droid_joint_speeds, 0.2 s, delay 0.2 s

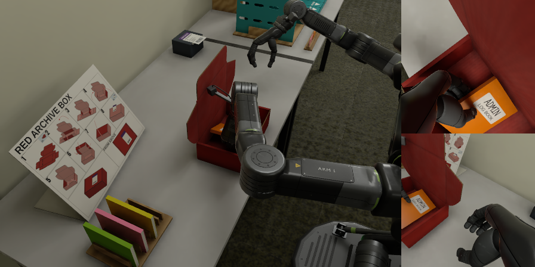R joints 78 53 -42 84 93 -79 11, 579 -271 947, -16 39 -91, 93 38 0, 40, tips 15 20 124, 21 74 125, 4 74 125, -13 75 122, -28 77 110. L joints 102 21 -93 85 85 -84 158, 572 22 834, 15 -60 -78, -4 -80 60, 15, tips 15 -33 125, 21 -65 125, 4 -63 125, -13 -62 122, -28 -64 109. Torso joints 176. Base. Camera 255 804 1647, 35 -63 -69, -89 -46 -3

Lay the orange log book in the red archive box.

[0.00, 0.00, 0.00, 0.00, 0.00, 0.00, 0.00, 0.58, 0.000, 0.000, 0.000, 0.000, 0.000, 0.000, 0.000, 0.000, 0.000, 0.000, 0.000, 0.000, 0.000, 0.000, 0.000, 0.02, -0.09, -0.10, -0.07, -0.05, -0.14, -0.02, 0.47, 0.000, 0.010, 0.000, 0.000, 0.004, 0.001, 0.000, -0.010, 0.000, 0.000, -0.029, 0.001, 0.005, -0.023, -0.002, 0.000, 0.000, 0.000, 0.00]
